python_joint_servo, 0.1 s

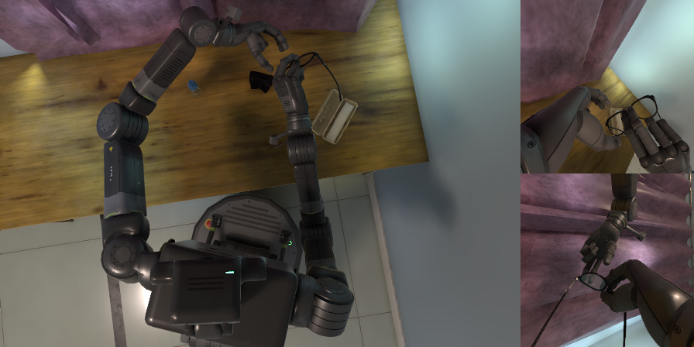R joints 24 -1 -22 114 -2 -34 -41, 576 -35 337, 96 -12 -24, 24 75 61, 0, tips 16 43 123, 23 57 125, 6 57 125, -10 43 56, -22 42 51. L joints 76 25 -54 68 95 -69 49, 585 16 330, -39 -77 -51, -91 23 35, 65, tips 15 -7 125, 24 -87 125, 6 -87 125, -10 -40 66, -21 -39 59. Torso joints 312. Base. Camera 186 -44 1313, 9 3 -100, 23 -97 -1
right.servo_j([0.415, -0.022, -0.392, 1.982, -0.040, -0.600, -0.711])
right.gripper.move(0.000)
right.move_thumb(0.016, 0.043, 0.123)
right.move_index(0.023, 0.057, 0.125)
right.move_middle(0.006, 0.057, 0.125)
right.move_ring(-0.010, 0.043, 0.056)
right.move_little(-0.022, 0.042, 0.051)
left.servo_j([1.318, 0.428, -0.941, 1.191, 1.666, -1.196, 0.858])
left.gripper.move(0.065)
left.move_thumb(0.015, -0.007, 0.125)
left.move_index(0.024, -0.087, 0.125)
left.move_middle(0.006, -0.087, 0.125)
left.move_ring(-0.010, -0.040, 0.066)
left.move_little(-0.021, -0.039, 0.059)
torso.move(0.312)
base.move(0.000, 0.000, 0.000)

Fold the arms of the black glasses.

right.servo_j([0.413, -0.021, -0.392, 1.982, -0.040, -0.599, -0.711])
right.move_thumb(0.016, 0.053, 0.119)
right.move_index(0.022, 0.051, 0.123)
right.move_middle(0.006, 0.052, 0.123)
right.move_ring(-0.011, 0.042, 0.056)
left.servo_j([1.317, 0.429, -0.944, 1.197, 1.662, -1.195, 0.865])
left.gripper.move(0.063)
left.move_thumb(0.015, -0.009, 0.125)
left.move_index(0.024, -0.084, 0.125)
left.move_middle(0.006, -0.084, 0.125)
left.move_ring(-0.010, -0.041, 0.065)
